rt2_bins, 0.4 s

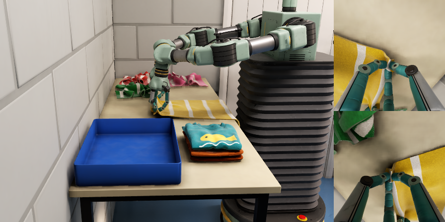R 639 -49 39, 14 -1 -99, -70 70 -10, 4, tips 0 -7 146, 8 9 145, -11 5 144. L 641 160 40, 14 1 -99, 67 73 10, 5, tips 0 6 146, 10 -7 146, -9 -9 145. Base. Camera 671 1608 506, -5 -95 -31, -100 5 1

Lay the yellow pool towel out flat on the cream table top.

0 127 127 129 128 128 128 185 128 128 128 128 128 128 128 128 128 127 127 129 128 127 128 182 128 128 128 128 128 128 128 128 128 150 132 128
